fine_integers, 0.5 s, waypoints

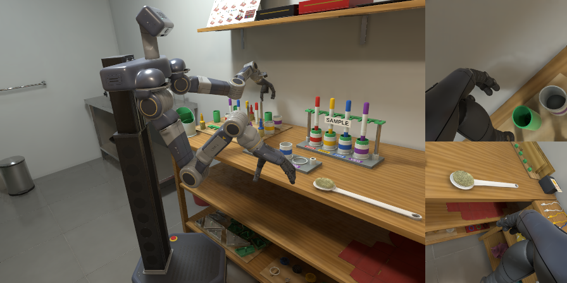R 481 -320 131, 0 0 -100, 100 0 0, 96, tips 15 -12 123, 21 106 124, 4 106 125, -13 107 122, -28 104 102. L 557 638 188, 0 0 -100, -82 -57 0, 71, tips 15 -3 124, 24 -90 126, 6 -90 125, -10 -40 66, -21 -39 60. Base. Camera 389 -1161 602, -11 93 -36, 99 8 -9
48120,-31950,13092,-22203,-22204,21,9600,1493,-1201,12307,2112,10563,12425,394,10631,12533,-1256,10666,12163,-2816,10434,10224,55684,63775,18760,27803,-14563,-1,7143,1503,-350,12447,2390,-8961,12550,590,-9024,12537,-984,-3992,6564,-2139,-3935,5954,0,0,0

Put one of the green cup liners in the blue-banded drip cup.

48125,-31991,13083,-22200,-22210,3,9600,1492,-1200,12307,2112,10562,12425,393,10631,12533,-1256,10666,12164,-2816,10434,10224,55844,63604,12406,27933,-14431,-52,7188,1507,-403,12449,2388,-8978,12549,587,-9040,12538,-985,-3995,6578,-2127,-3936,5966,1,-3,1
